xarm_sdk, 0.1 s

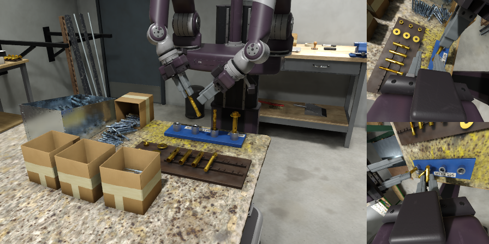R 387 -59 187, 0 48 -87, 1 -87 -48, 10. L 420 10 190, 8 -72 -69, -98 -17 6, 32. Base. Camera 1328 311 509, -85 -35 -39, -37 93 -2
right.set_servo_cartesian([387.3, -58.6, 187.2, -151.0, -0.4, 0.5])
right.set_gripper_position(93)
left.set_servo_cartesian([419.9, 9.6, 189.5, 174.9, -46.0, -76.6])
left.set_gripper_position(292)
base.move(0.0, 0.0, 0.0)

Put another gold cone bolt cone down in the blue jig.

right.set_servo_cartesian([366.2, -52.4, 186.5, -164.7, -0.3, 0.6])
right.set_gripper_position(3)
left.set_servo_cartesian([442.5, 21.7, 189.1, 170.1, -37.9, -60.3])
base.move(-0.1, -0.2, 0.0)
